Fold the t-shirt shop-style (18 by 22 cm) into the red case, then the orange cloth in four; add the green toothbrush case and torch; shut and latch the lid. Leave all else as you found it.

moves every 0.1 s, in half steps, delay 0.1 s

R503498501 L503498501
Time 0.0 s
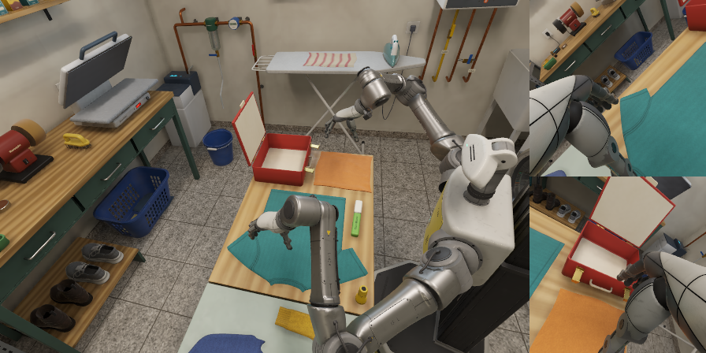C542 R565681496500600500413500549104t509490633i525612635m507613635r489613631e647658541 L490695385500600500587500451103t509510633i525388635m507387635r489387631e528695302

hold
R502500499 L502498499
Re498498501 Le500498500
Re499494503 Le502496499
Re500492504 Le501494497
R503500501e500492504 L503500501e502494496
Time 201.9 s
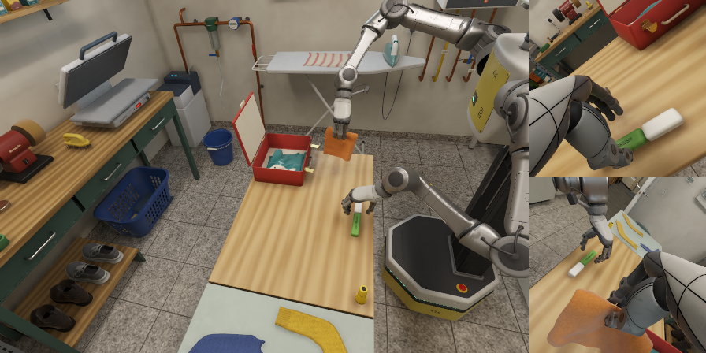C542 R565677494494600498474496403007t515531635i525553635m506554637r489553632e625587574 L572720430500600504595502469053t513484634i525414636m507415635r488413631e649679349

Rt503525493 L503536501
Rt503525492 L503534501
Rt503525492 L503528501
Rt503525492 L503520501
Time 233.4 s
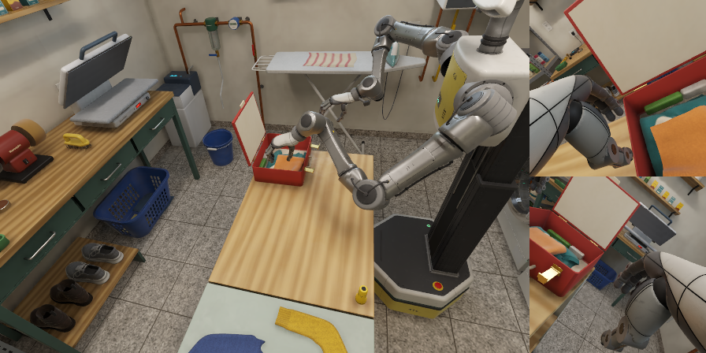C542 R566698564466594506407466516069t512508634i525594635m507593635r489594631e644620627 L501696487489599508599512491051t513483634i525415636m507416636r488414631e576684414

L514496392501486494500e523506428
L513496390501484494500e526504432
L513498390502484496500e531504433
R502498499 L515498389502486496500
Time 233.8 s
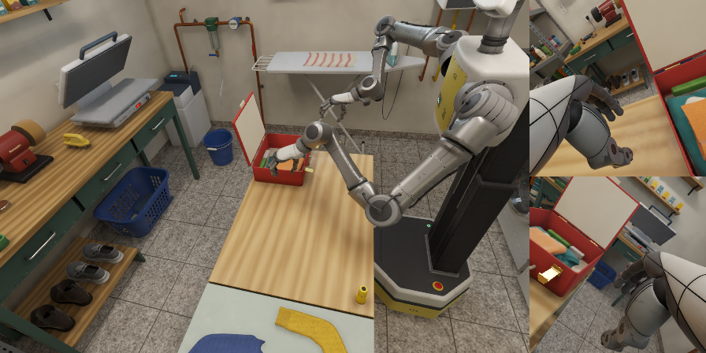C542 R566698563467594506407466516069t512508634i525594635m507593635r489594631e644620627 L504695465491599509600509502051t513483634i525415636m507416636r488414631e582686399

L515498389501486494500
L517496392501486494500
L518498394502484496500
L522498396502484496500
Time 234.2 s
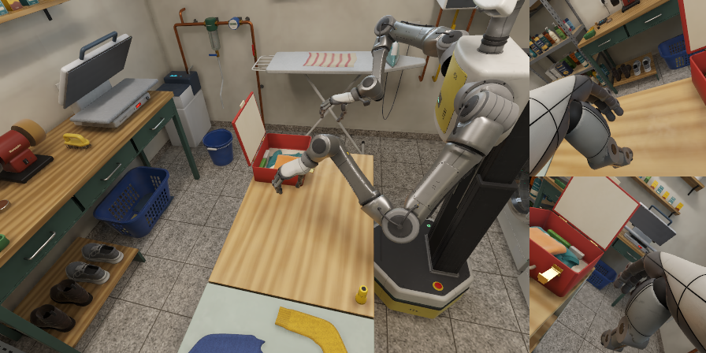C542 R566698563466594506407466516069t512508634i525594635m507593635r489594631e644620627 L507695442493599510599506512051t513483634i525415636m507416636r488414631e590687385

L526498399502486496500e543494440
L531498403501486497500e545494441
L536500407501484497500e550496447
L538500407502484499500
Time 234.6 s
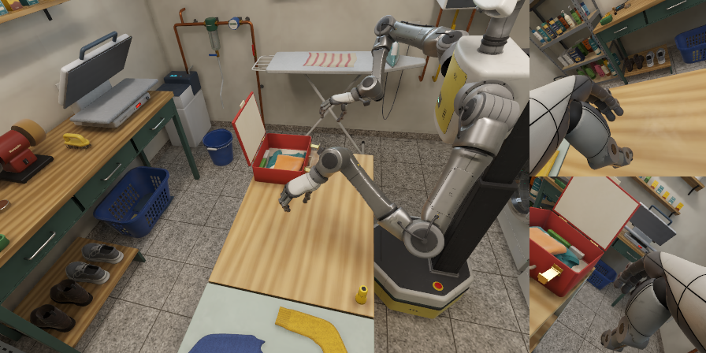C542 R566698563467594506407466516069t512508634i525594635m507593635r489594631e644620627 L512695421493599512597504523051t513483634i525415636m507416636r488414631e600686372

L540500406502484499500
L542500405502484499500
L543500404502486499500
L546502405502486499500
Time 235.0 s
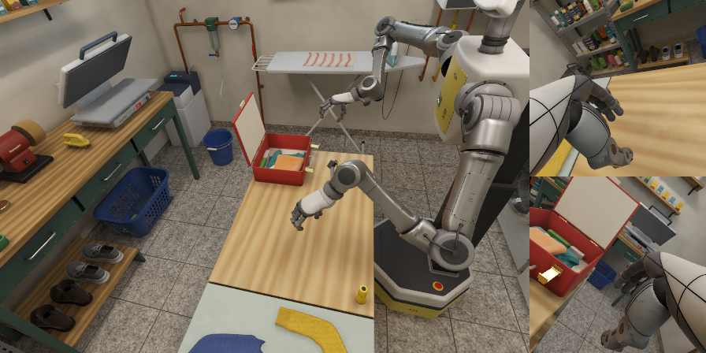C542 R566698563467594506407466516069t512508634i525594635m507593635r489594631e644620627 L521695401493599513594503534051t513483634i525415636m507416636r488414631e614686361

L547504406502484499500
L551506409502484499500
L552504410500484500500
L554506414500484500500
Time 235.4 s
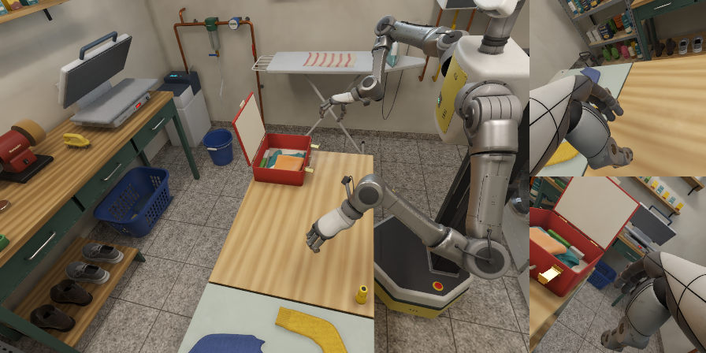C542 R566698563467594506407466516069t512508634i525594635m507593635r489594631e644620627 L529696383492599514590501543051t513483634i525415636m507416636r488414631e630685354

L556506417502484499500
L559508420502484499500e572490483
L560510427502484499500
L563520432499484498500
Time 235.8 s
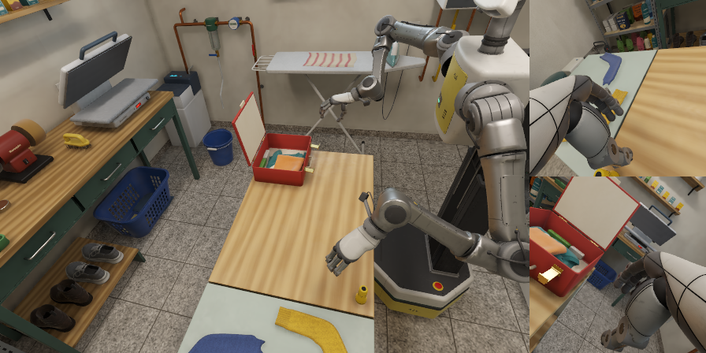C542 R566698563467594506407466516069t512508634i525594635m507593635r489594631e644620627 L543698363490598515584500555051t513483634i525415636m507416636r488414631e647684350

L563528439499484498500
L553532452500486500500
L539528468500490500500
L522516482
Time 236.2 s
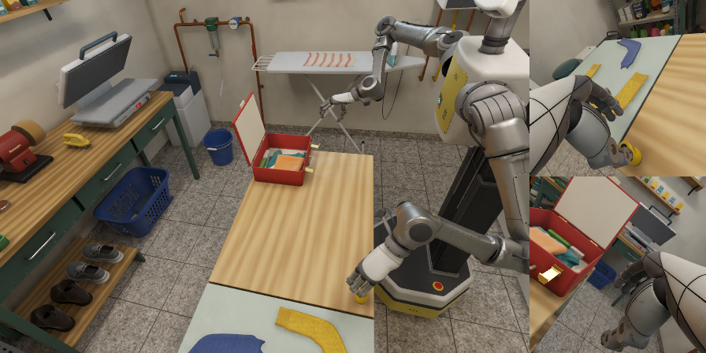C542 R566698563467594506407466516069t512508634i525594635m507593635r489594631e644620627 L554704352489598514578500563051t513483634i525415636m507416636r488414631e662684351

hold
L503500501
hold
hold
hold
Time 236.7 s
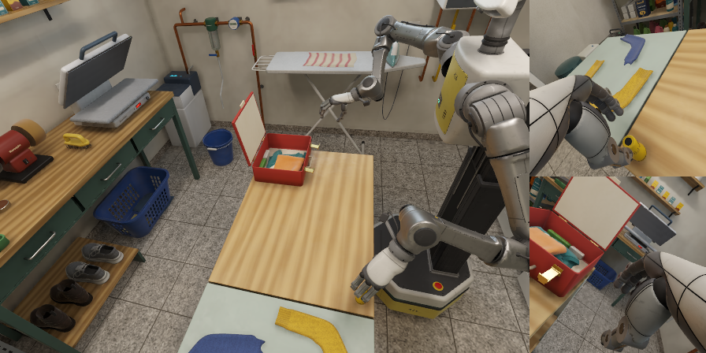C542 R566698563467594506407466516069t512508634i525594635m507593635r489594631e643620627 L556705350489598514577500564051t513483634i525415636m507416636r488414631e665685352

L501498502
hold
L501498502
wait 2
L503504501t501496500i500504500m500504500r500504500
L504512500t500495500i500503500m500502500
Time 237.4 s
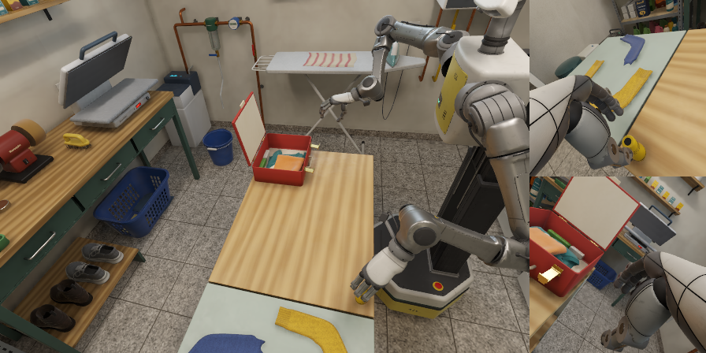C542 R566698563467594506407466516069t512508634i525594635m507593635r489594631e643620627 L556705350489598514577500564051t513483634i525415636m507416636r488415631e665685352

L506522498t500499500i500501500r500501500
L506528498t500499500i500502500m500501500r500501500
L504530500i500501500
L503530501
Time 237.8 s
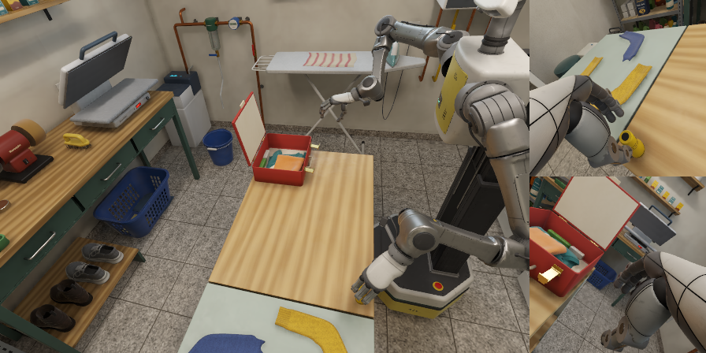C542 R566698563467594506407466516069t512508634i525594635m507593635r489594631e643620627 L556711350489598514577500564045t514480634i525419636m507418636r488418632e667686354

L502532499
L502530499
L503524501
L501516502
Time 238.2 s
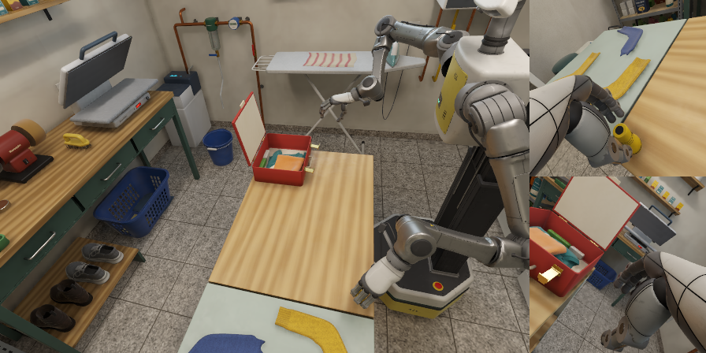C542 R566698563467594506407466516069t512508634i525594635m507593635r489594631e643620627 L556718350489598514577500564044t514480634i525419636m507419636r488418632e668689357

L501508502
hold
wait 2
Lt501497500i500504500m500504500r500504500
Lt501493500i500508500m500508500r500507500
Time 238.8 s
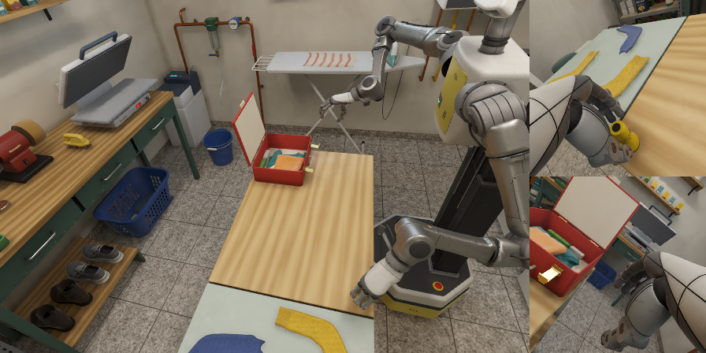C542 R566698563467594506407466516069t512508634i525594635m507593635r489594631e643620627 L556719350489598514577500564044t514480634i525419636m507419636r488418632e668690358

Lt502490500i500511500m500510500r500510500
Lt501494500i500506500m500506500r500505500
Lt501496500i500504500m500505500r500505500
Lt500501500m500501500
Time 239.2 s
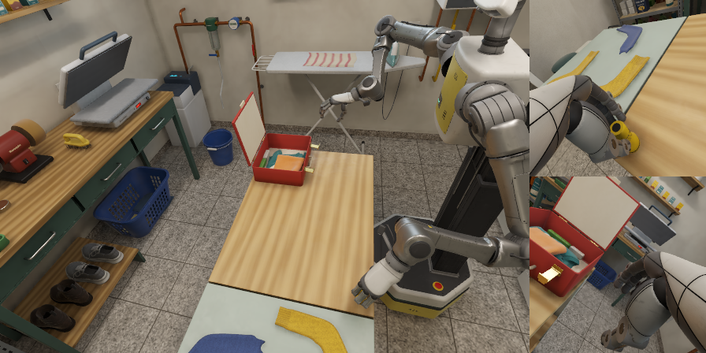C542 R566698563467594506407466516069t512508634i525594635m507593635r489594631e643620627 L556719350489598514577500564025t515471634i525429636m506429636r488428632e668690358

Lt500496499i500504499m500502499
Lt500499500i500501500m500501500
hold
Lt500496499i499503499m500502499r500505500
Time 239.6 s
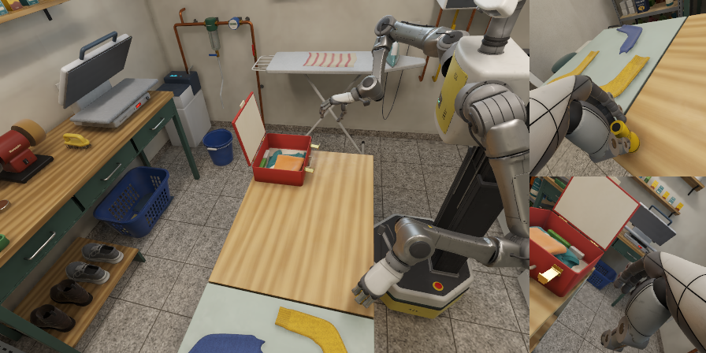C542 R566698563467594506407466516069t512508634i525594635m507593635r489594631e643620627 L556719350489598514577500564021t515469634i525432635m506431635r488430632e668690358

L502500499t501491498i499506498m500503499r500507500
Lt501491498
Lt500492498i500505499m500503499
Lt500496499i500503499
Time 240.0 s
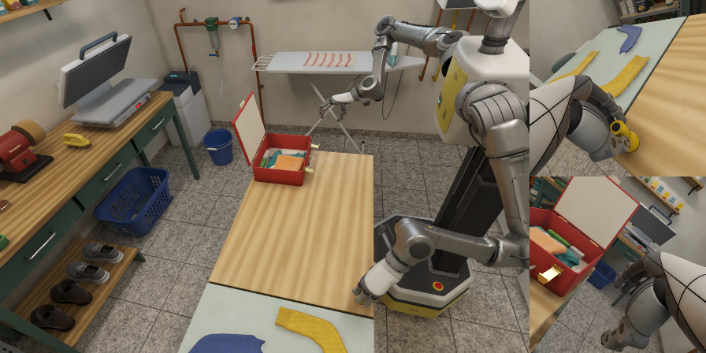C542 R566698563467594506407466516069t512508634i525594635m507593635r489594631e643620627 L556719350489598514577500564018t516468634i525433635m506432635r488436632e668690358

Lt500496499m500502499
L503500501t500497500i500502500
Lt500497499m500501500
Lt500497499
Lt500497499
Lt500498500i499501500
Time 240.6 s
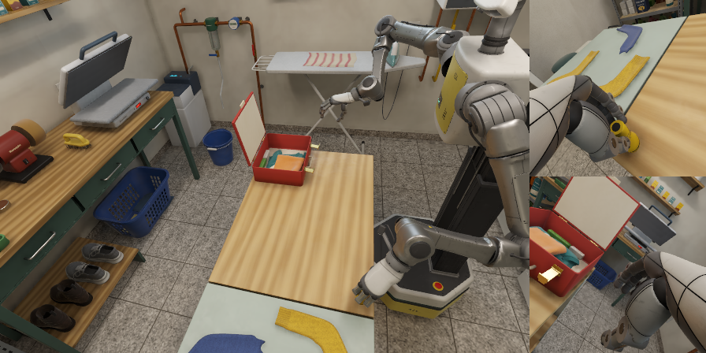C542 R566698563467594506407466516069t512508634i525594635m507593635r489594631e643620627 L556720350489598514577500564019t516468634i525434635m507432635r488437632e668690358

Lt500499500
L502496499m500501500
L500490500t500499500
L499482503i500500499
L498476504t500499500
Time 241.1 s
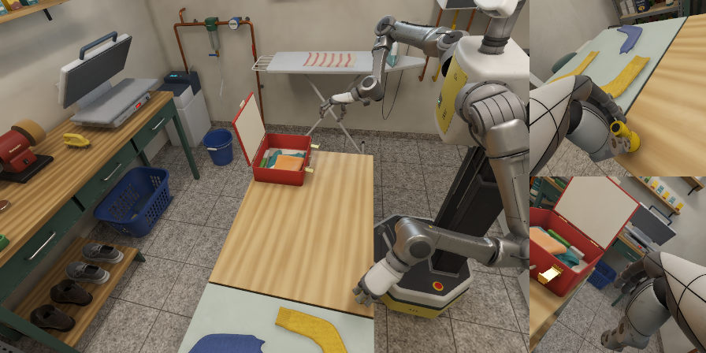C542 R566698563467594506407466516069t512508634i525594635m507593635r489594631e643620627 L556719350489598514577500564020t515469634i524433636m507432636r488437632e668689358

L497474507
L495474508500502500500t500499500e486488485
L492476510500504500500
L487478513
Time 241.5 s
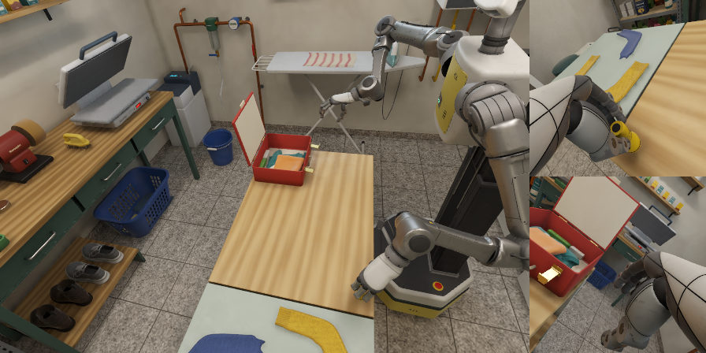C542 R566698563467594506407466516069t512508634i525594635m507593635r489594631e643620627 L555714351489598514577500563021t515470634i525433635m507432636r488437632e666688356

L485480514500502500500
L489486512500502500500
L494492509500502500500
hold
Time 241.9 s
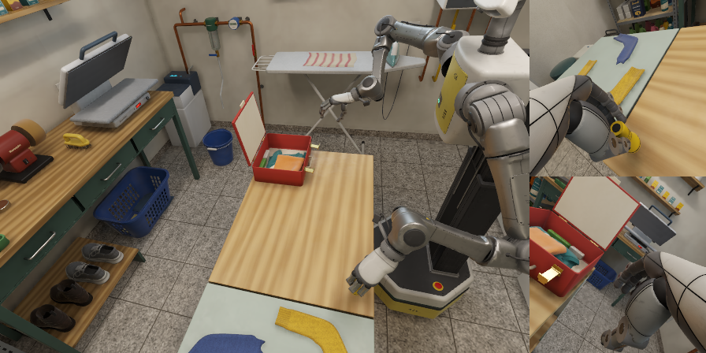C542 R566698563467594506407466516069t512508634i525594635m507593635r489594631e643620627 L552711354489598514578500562021t515470634i525433635m507432636r488437632e662687355

hold
Lm500500499
hold
L495492508500502500500
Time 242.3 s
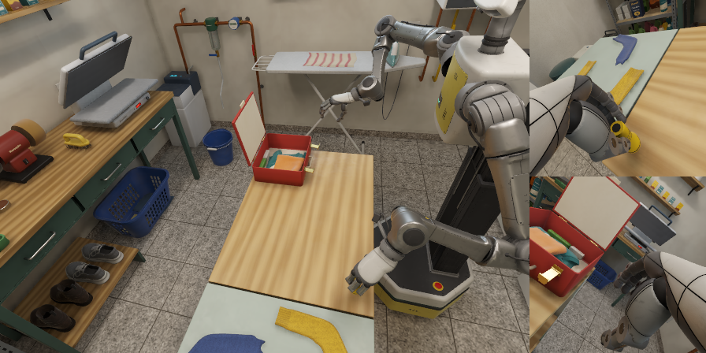C542 R566698563467594506407466516069t512508634i525594635m507593635r489594631e643620627 L552710354489598514579500562021t515470634i525433635m507431635r488437632e662687354

L483484522500504500500i500501500
L468476539500508500500t500496499i500502500m500501500
L454468555500512500500
L447464569500516500500t500496499i500502500m500502500r500501500
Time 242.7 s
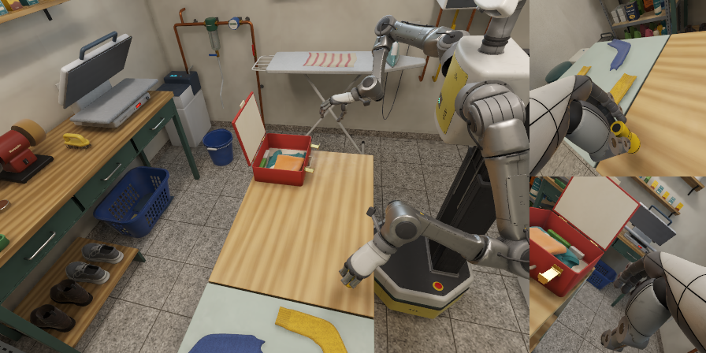C542 R566698563467594506407466516069t512508634i525594635m507593635r489594631e643620627 L547707360490598514581500558020t515469634i525433635m507431635r488437632e657687354

L447464574500516500500
L450468574500516500500t500498500
L452470573501516502500t500499500
L454474577501514502500i500501500
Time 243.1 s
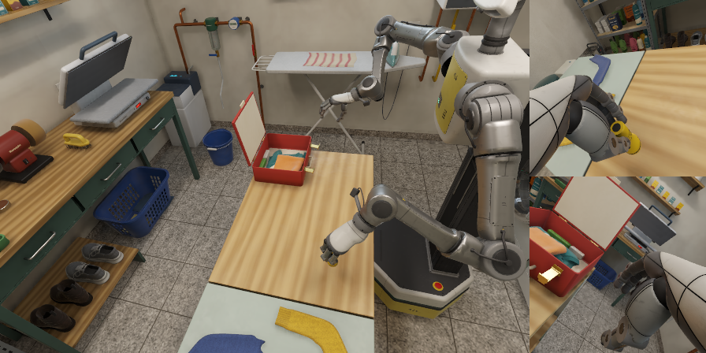C542 R566698563467594506407466516069t512508634i525594635m507593635r489594631e643620627 L535700376492599515587500549020t515469634i525434635m507432635r488438632e641687354

L456478580500514500500m500501500
L457480582500514500500
L460482582501514502500
L462482586501514502500t500499500e431498529
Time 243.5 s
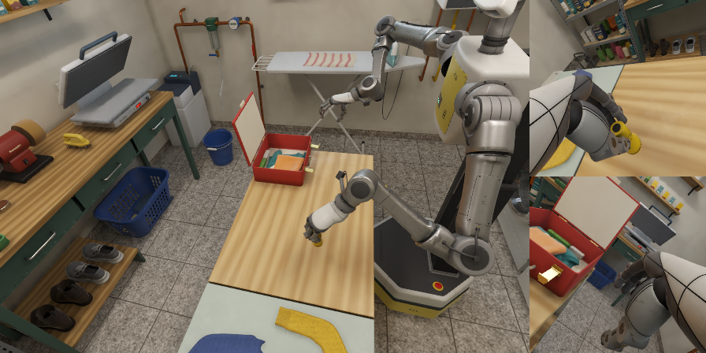C542 R566698563467594506407466516069t512508634i525594635m507593635r489594631e643620627 L525696393494599515592500539020t515469634i525433636m507432636r488438631e624687358

L466482588501514502500e429496533
L467484590502514499500e430498539
L469486593502514499500
L471486592501514502500
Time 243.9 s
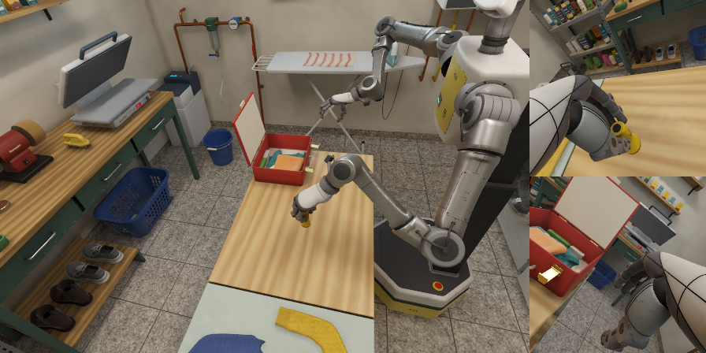C542 R566698563467594506407466516069t512508634i525594635m507593635r489594631e643620627 L517693412495599516595500530020t515470635i525434636m507432636r488438631e610687365

L473488593501514502500
L475490591501514502500
L479492591501514502500
L481492590500514500500
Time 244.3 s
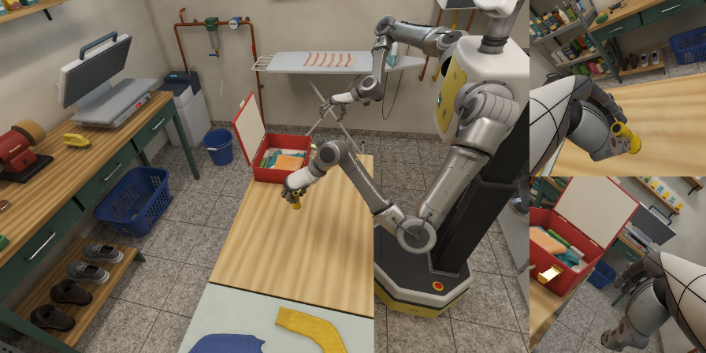C542 R566698563467594506407466516069t512508634i525594635m507593635r489594631e643620627 L511692431496599516598500520020t515470635i525434636m507432636r488438631e597687376

L483492589502514499500
L484494591503514501500
L488496593501514502500
L490494594501512502500e461490558
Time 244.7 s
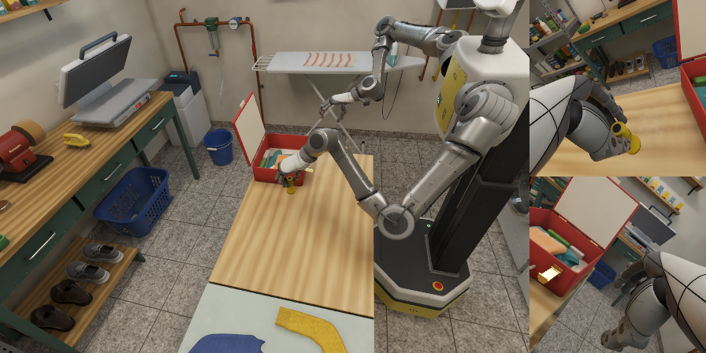C542 R566698563467594506407466516069t512508634i525594635m507593635r489594631e643620627 L507691451499599517600500510020t515470635i525434636m507432636r488438631e587686388

L490494594501512502500
L492494592501512502500
L496496595502512499500
L497496596502512499500
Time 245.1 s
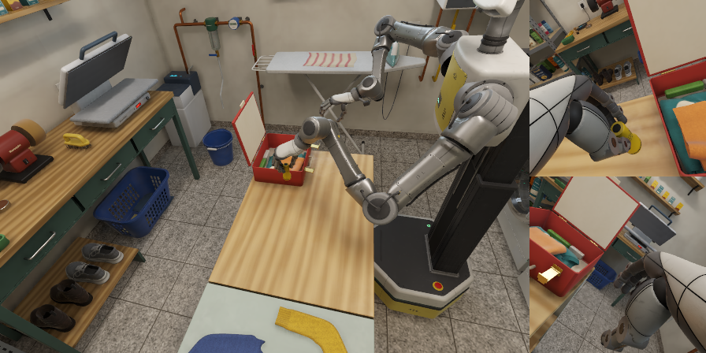C542 R566698563467594506407466516069t512508634i525594635m507593635r489594631e644620627 L505690471500599517600500501020t515470635i525434636m507432636r488438631e579684400

L499496595501514502500
L500496594501514502500
L502496593501512502500
L503496595501512502500e478480563
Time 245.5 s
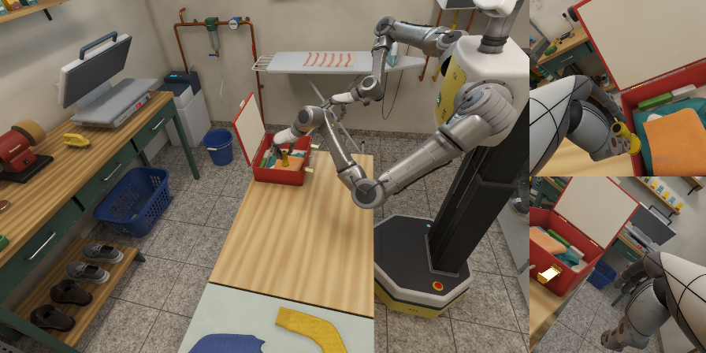C542 R566698564467594506407466516069t512508634i525594635m507593635r489594631e644620627 L504690492502599517600499491020t515470635i525434636m507432636r488438631e574682415

L502496593501512502500
L503498595503510501500
L508500599503510501500
L510502602501510502500
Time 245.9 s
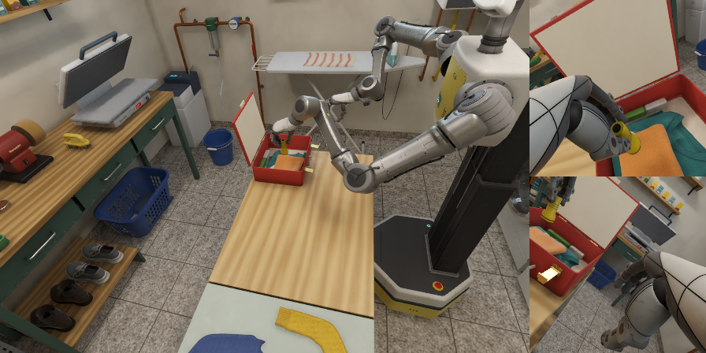C542 R566698564467594506407466516069t512508634i525594635m507593635r489594631e644620627 L505690513504599517599499483020t515470635i525434636m507432636r488438631e570678429

L511504604501508502500e486464568
L513508599501508502500e474450549
L511510585503508501500e475452539
L511524566503506501500e491472539
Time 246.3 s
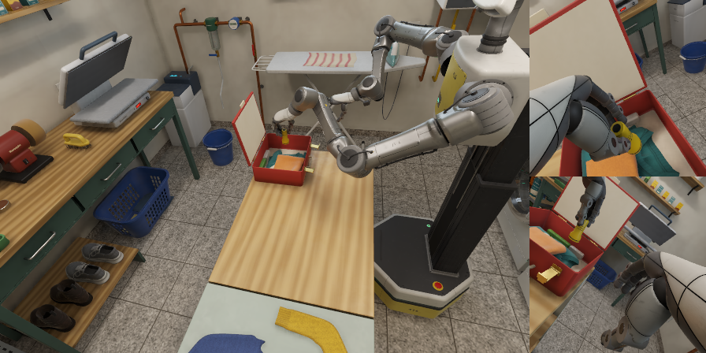C542 R566698564467594506407466516069t512508634i525594635m507593635r489594631e644620627 L507692535504599516597500477020t515470635i525434636m507432636r488438631e567671443

L510542550503504501500
L510556534
L506558517
L504546507
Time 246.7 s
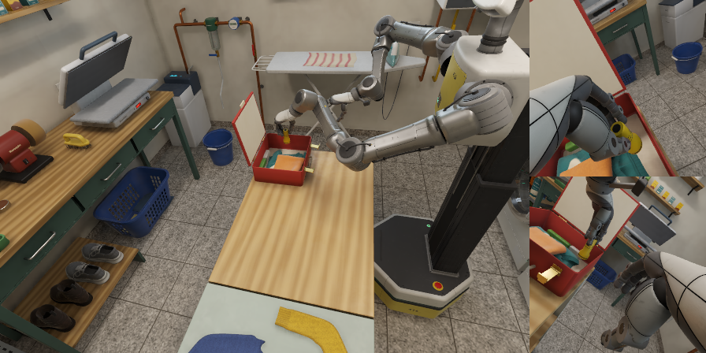C542 R566698564466594506407466516069t512508634i525594635m507593635r489594631e643620627 L509702546505599516597500474020t515470635i525434636m507432636r488438631e568668450

L502522499
hold
hold
hold
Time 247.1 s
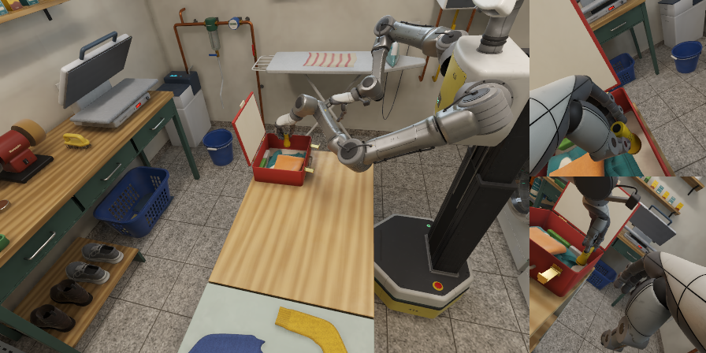C542 R566698563467594506407466516069t512508634i525594635m507593635r489594631e643620627 L509706546505598517597500474020t515470635i525434636m507432636r488438631e570670452

hold
hold
L501498494
hold
hold
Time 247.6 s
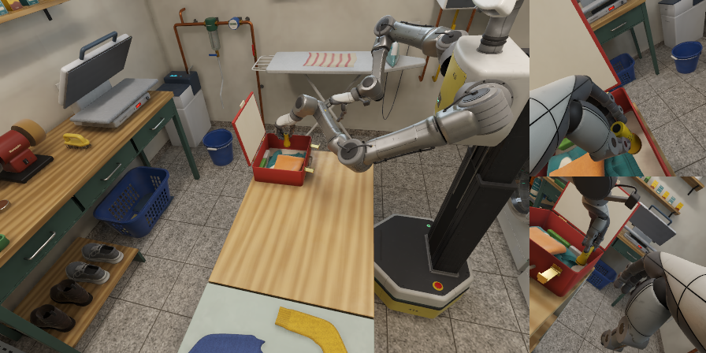C542 R566698564467594506407466516069t512508634i525594635m507593635r489594631e643620627 L509706546505598517597500474020t515470635i525434636m507432636r488438631e570671451

hold
L502502499
L503508501
L503516501
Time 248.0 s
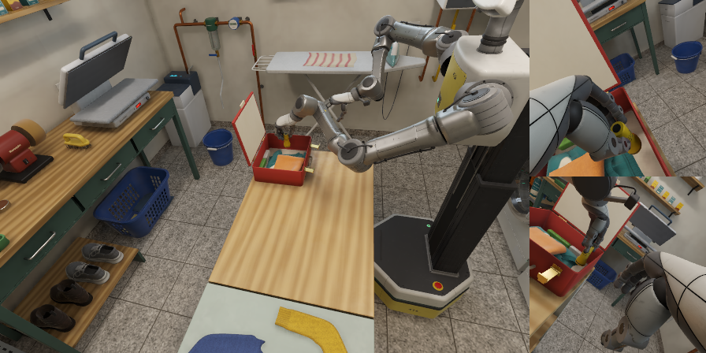C542 R566698564467594506407466516069t512508634i525594635m507593635r489594631e643620627 L509707546505598517597500474020t515470635i525434636m507432636r488438631e570671451

L504520502
L504524502
L503524501
L502524499
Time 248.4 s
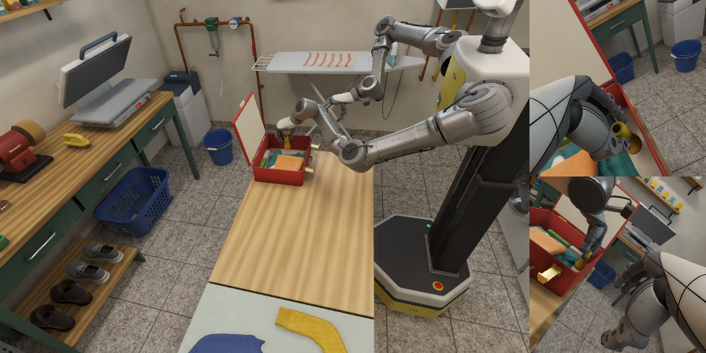C542 R566698564467594506407466516069t512508634i525594635m507593635r489594631e643620627 L509712547505598517597500474020t515470635i525434636m507432636r488438631e571672452

L502522499
L502518499
L502512496
L502506496
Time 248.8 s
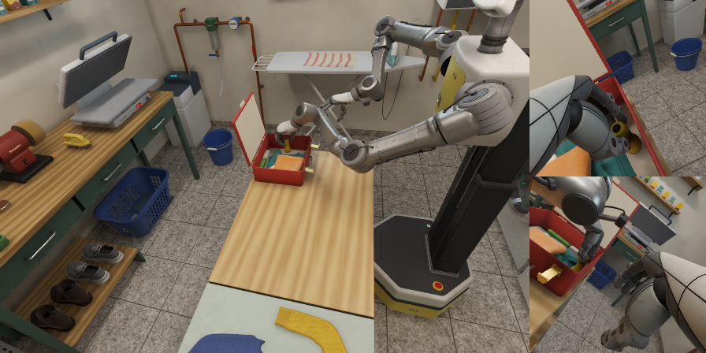C542 R566698564467594506407466516069t512508634i525594635m507593635r489594631e643620627 L509717548505598517597500474020t515470635i525434636m507432636r488438631e573674453

hold
hold
hold
Lt500499500
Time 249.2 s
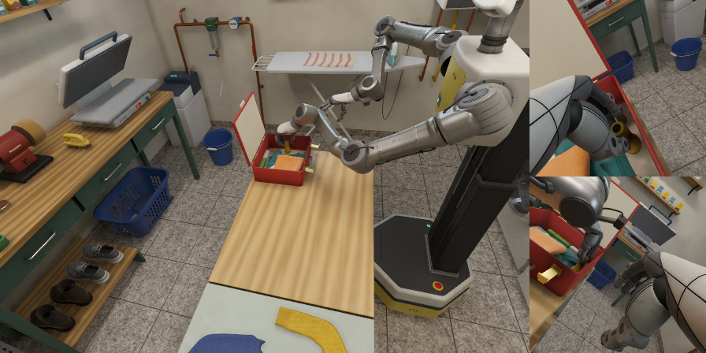C542 R566698564467594506407466516069t512508634i525594635m507593635r489594631e643620627 L509717547505598517597500474020t515470635i525434636m507432636r488438631e573674453

Lt500499500m500501500
Lt500501500i500499500m500499500r500499500
hold
Lt500502500i500498500m500498500r500498500
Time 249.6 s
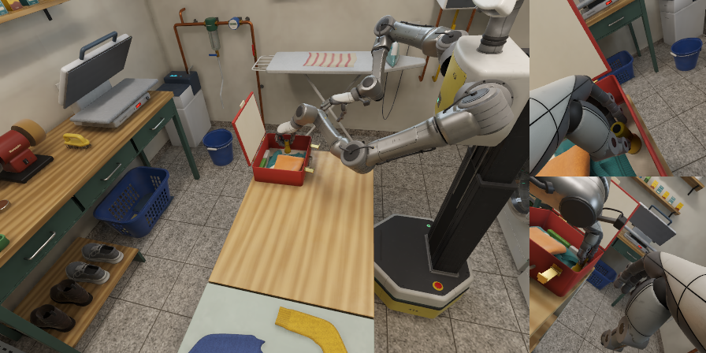C542 R566698564467594506407466516069t512508634i525594635m507593635r489594631e643620627 L509717547505598517597500474021t515471635i525433636m507432636r488438631e573674453

Li500498500m500498500r500498500
Lt499505500i500495500m500495500r500495500
Lt499506500i500491500m500492500r500490500
Lt499507499i500490500m500491500r500489500
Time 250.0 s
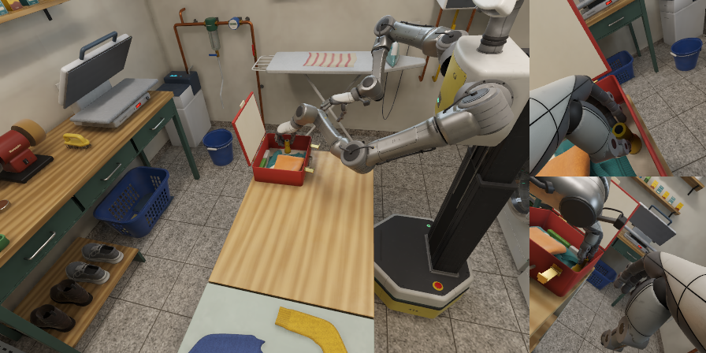C542 R566698564467594506407466516069t512508634i525594635m507593635r489594631e643620627 L509717547505598517597500474029t514474635i525429636m507428636r488433631e573674453

Lt500503499r500489500
Lr500492500
Lr500496500
hold
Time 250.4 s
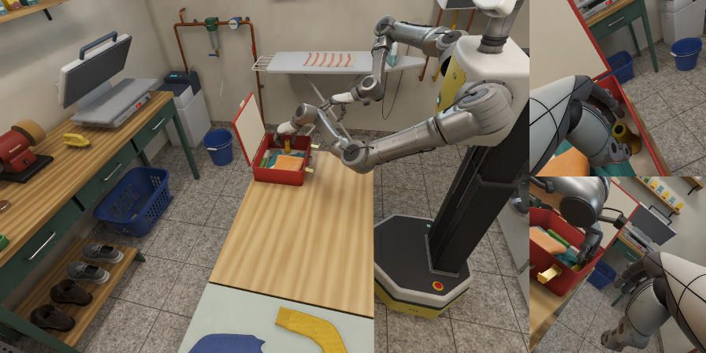C542 R566698564467594506407466516069t512508634i525594635m507593635r489594631e643620627 L509717547505598517597500474041t514478634i525421636m507420636r488420632e573674453

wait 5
L501492497
L501486497
L501478497
L502470496
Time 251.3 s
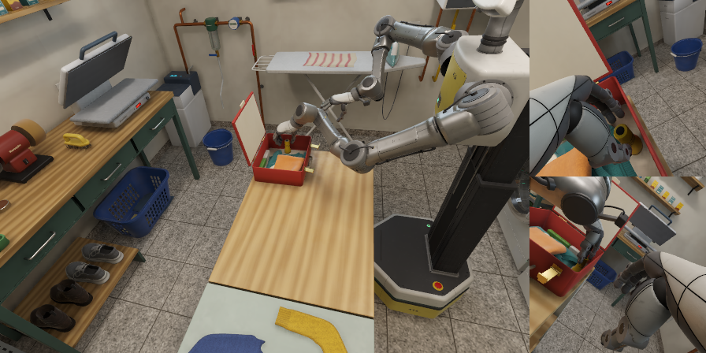C542 R566698564467594506407466516069t512508634i525594635m507593635r489594631e643620627 L509716547505598517597500474041t514478634i525421636m507420636r488420632e573674453

L501464494e487484499
L501464494e485482498
L500464493
L501466490
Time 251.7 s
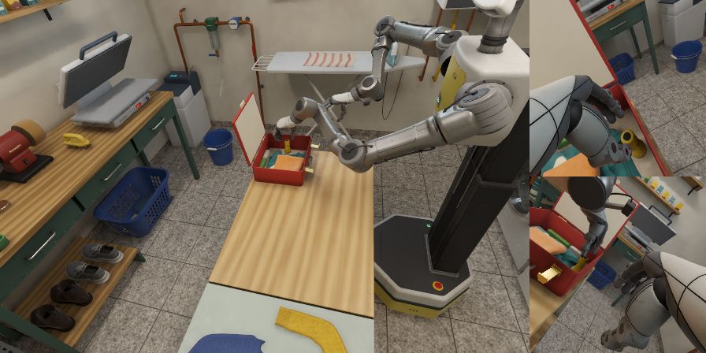C542 R566698564467594506407466516069t512508634i525594635m507593635r489594631e643620627 L509709547504598517597500474041t514478634i525421636m507420636r488420632e570671452

L500468488
L498474489
L500482493
hold
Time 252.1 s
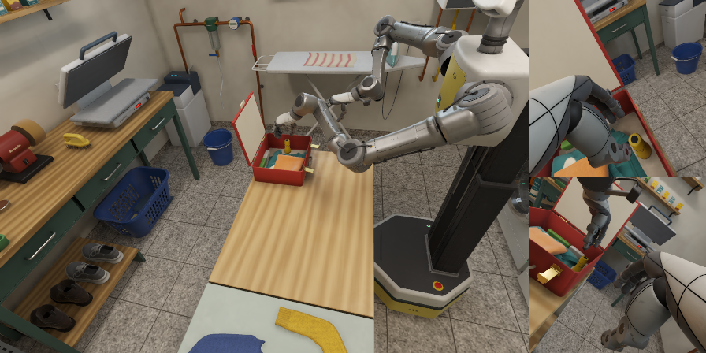C542 R566698564466594506407466516069t512508634i525594635m507593635r489594631e644620627 L508703545504598517597500474041t514478634i525421636m507420636r488420632e569670450

L501498497
hold
hold
L501484494498500501500t500497501i500504500m500504500r500504500
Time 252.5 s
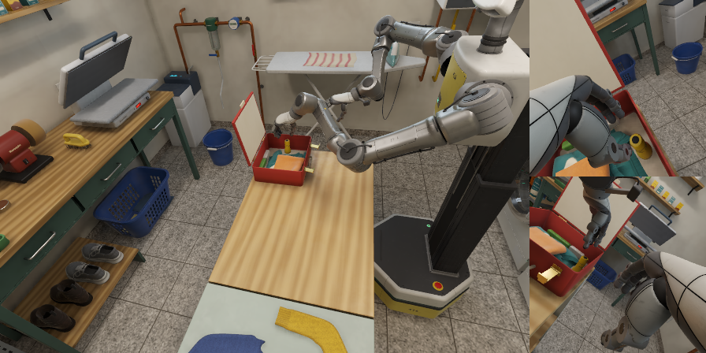C542 R566698564467594506407466516069t512508634i525594635m507593635r489594631e644620627 L508703545505598517597500474041t514478634i525421636m507420636r488420632e569670450

L501468490498500504500t501495501i500506500m500506500r500505500
L498450485498500504500t501495500m500506500r500505500
L495438482496500505500t500496499m500502499
L493432481496500505500t501492498i499505499m500502499
